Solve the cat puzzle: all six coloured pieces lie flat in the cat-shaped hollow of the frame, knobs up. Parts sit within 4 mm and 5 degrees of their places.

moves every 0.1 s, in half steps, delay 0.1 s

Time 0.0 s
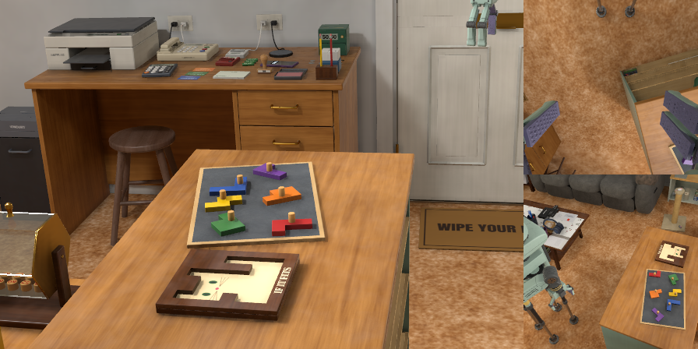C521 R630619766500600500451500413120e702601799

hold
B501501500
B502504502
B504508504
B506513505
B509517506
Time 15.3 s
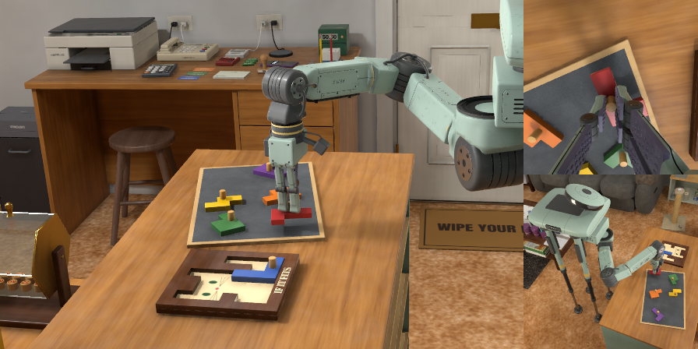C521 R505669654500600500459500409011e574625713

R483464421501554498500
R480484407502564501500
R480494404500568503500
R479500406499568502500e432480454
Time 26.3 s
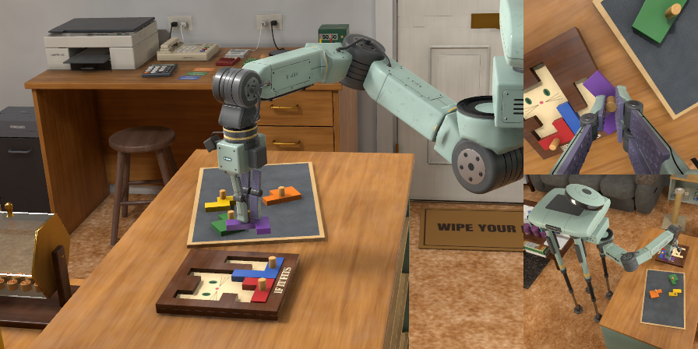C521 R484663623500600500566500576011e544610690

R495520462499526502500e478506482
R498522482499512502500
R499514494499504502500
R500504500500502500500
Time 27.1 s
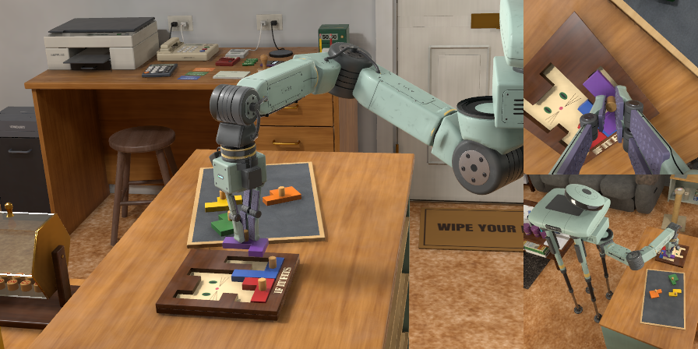C521 R483667614500600500581500559011e538612685

R502522501
R500528503
R499528502
R500522500
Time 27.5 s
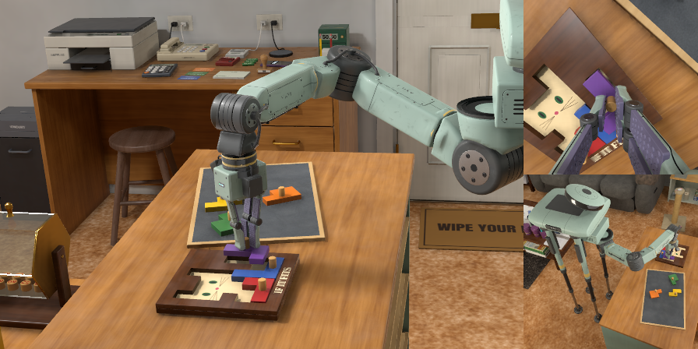C521 R483672614500600500581500559011e538614686

R501518498
R500518500
R500516500
hold
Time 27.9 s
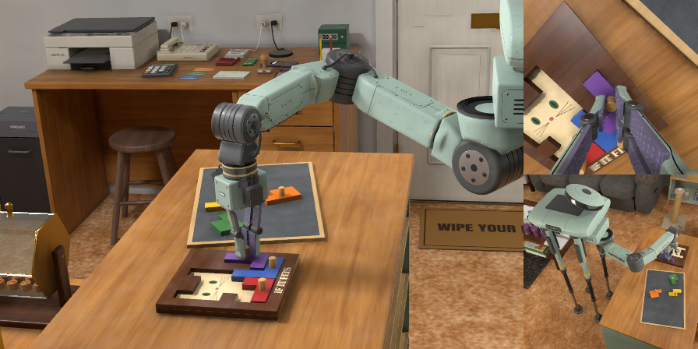C521 R483676614500600500581500559011e537615686

R500502500
hold
hold
R500500500500500500510
hold
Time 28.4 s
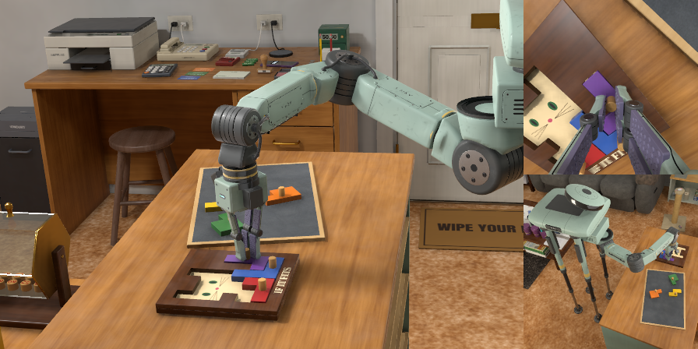C521 R483677614500600500581500559012e537616686

hold
hold
R500494500
R500482500
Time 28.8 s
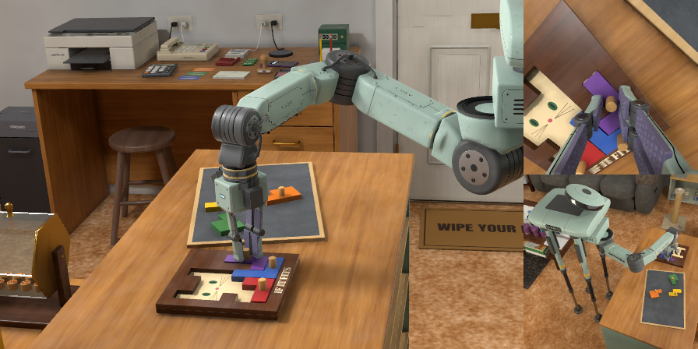C521 R483677614500600500581500559021e537616686

R499464509500498500500
R497448525500494500500
R491450550500490500513
R486464578500486500500
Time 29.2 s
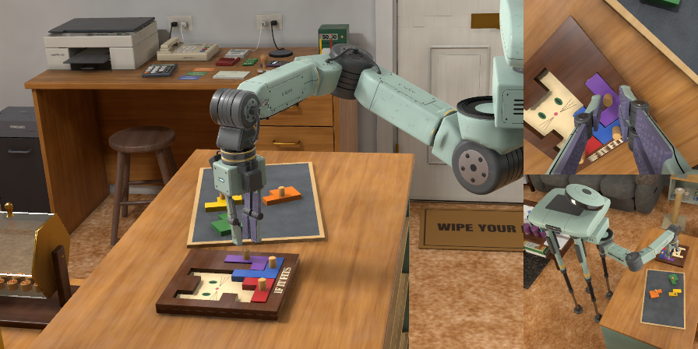C521 R482668618500600500579500562021e539613687

R484482594500482500500
R484494602500480500500
R482500605500480500500
R483502603501480498500e531522532
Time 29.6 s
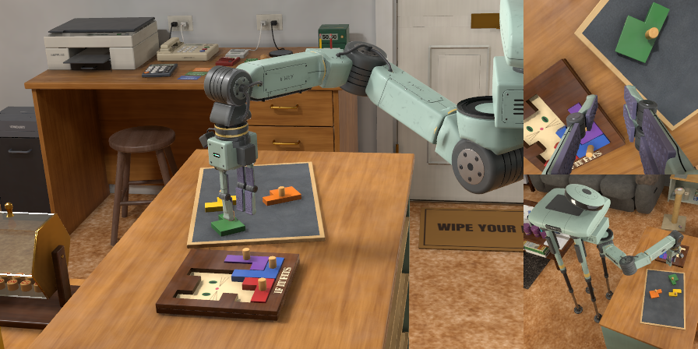C521 R478664639500600500570501572034e547614695

R484506599501482498500e525524527
R486514586502484501500
R489518563502488501500
R494520535
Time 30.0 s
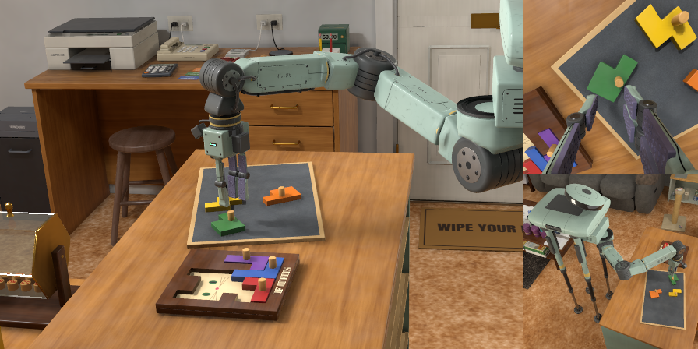C521 R475666659500600500560500580034e553619701

R497516515500498500500
hold
hold
hold
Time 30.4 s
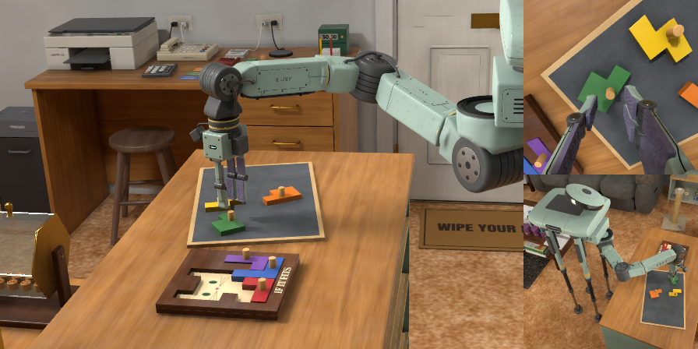C521 R474669662500600499558500581034e554621702

R498512499
R497524500
R497532500
R498530499500500500466
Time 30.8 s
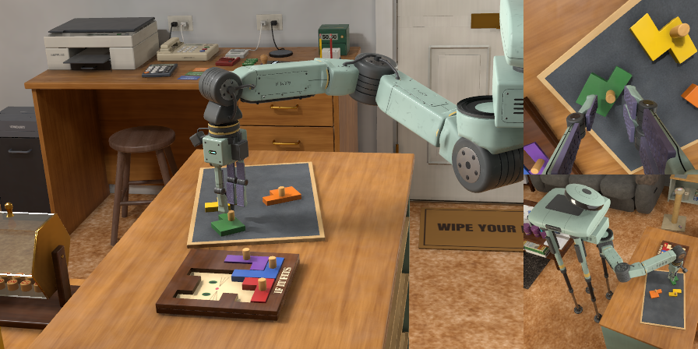C521 R474672662500600500558500581034e554622703

R500526500
R500520500
hold
hold
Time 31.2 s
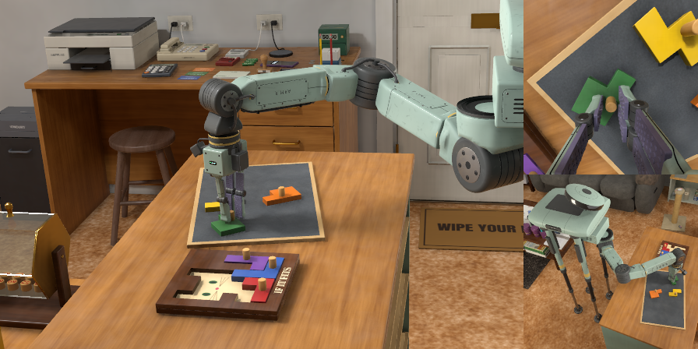C521 R474678662500600500558500581016e554625703

hold
R500486500
R501470498500498500500
R498446489500494500500
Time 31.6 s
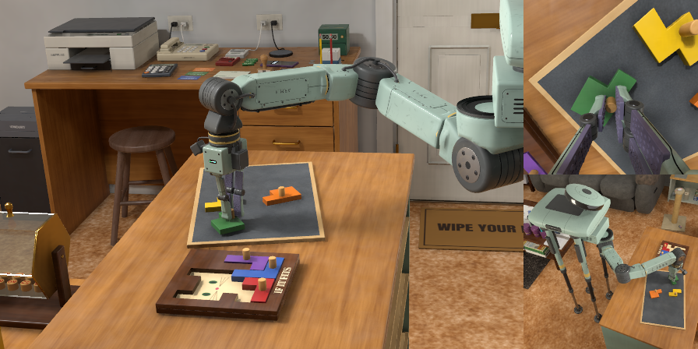C521 R474676662500600500558500581012e554624703

R496432475500488500500
R493442448500478500500
R489464426500468500500
R488484417500462500500
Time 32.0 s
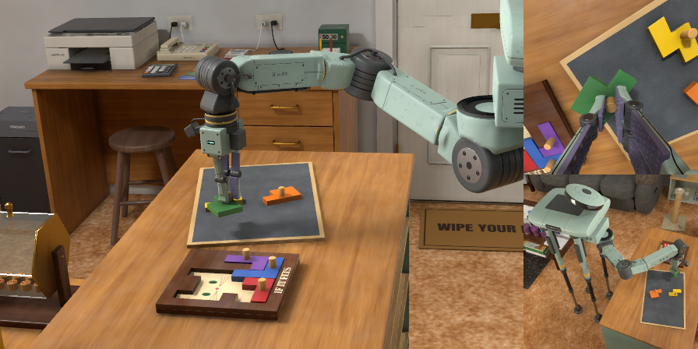C521 R473663654500600500547500588012e551618700

R487494415500460500500
R487500415500462500500
R488500413500462500500
R487500415500462500500
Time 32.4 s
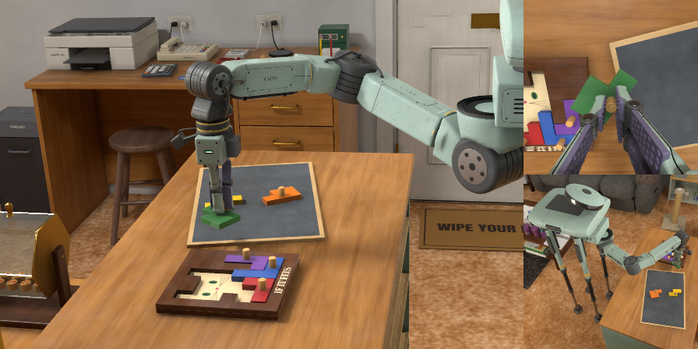C521 R470662635500600500520500598012e541617691

R487500415499462502500
R489502416499462502500e454510450
R488504417500462500500
R490510421500464500500
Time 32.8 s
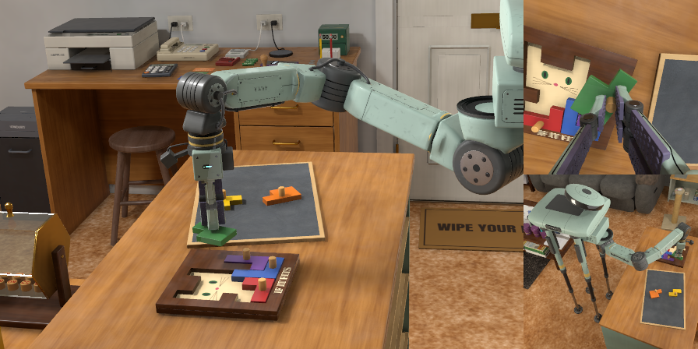C521 R468662616500600500491500600012e531618681

R490516431499470502500
R494520457499480502500
R496520478500490500500
R499514492
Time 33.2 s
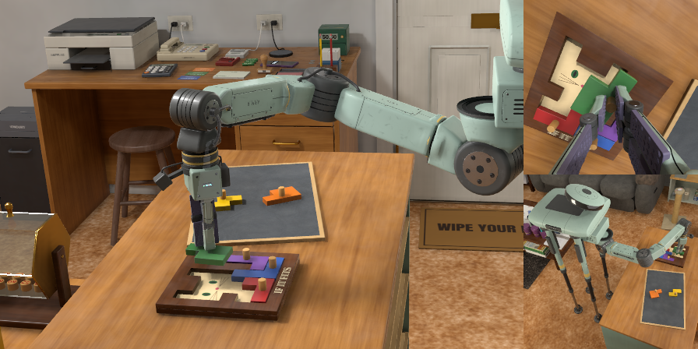C521 R466666604500600501471499596012e524620671

hold
hold
hold
hold
R500510500500494500500
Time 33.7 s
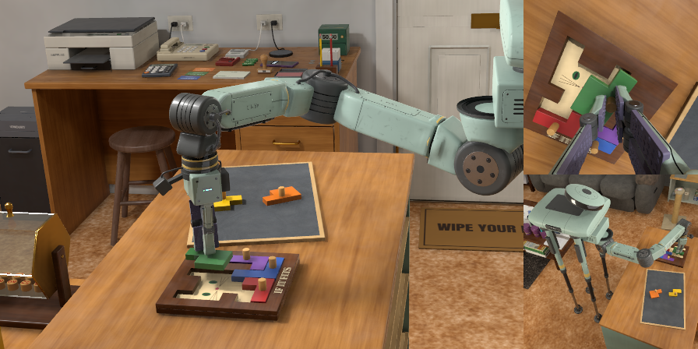C521 R466667603500600501471500596012e524621671

R500520500500490500500
R499528502500492500500
R500528500499494502500
R500526500
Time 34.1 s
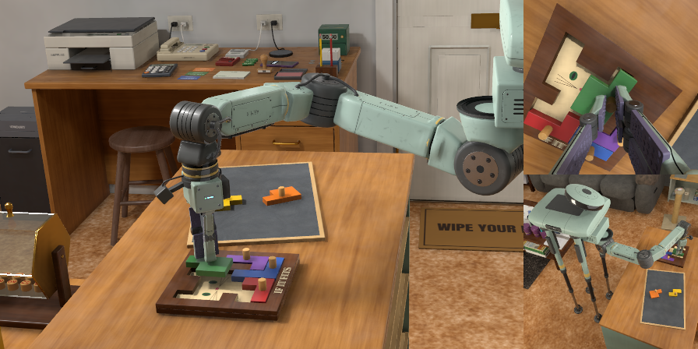C521 R466672603500600501466499594012e524623671

R502520501
R500516500
R500514500
R500508500
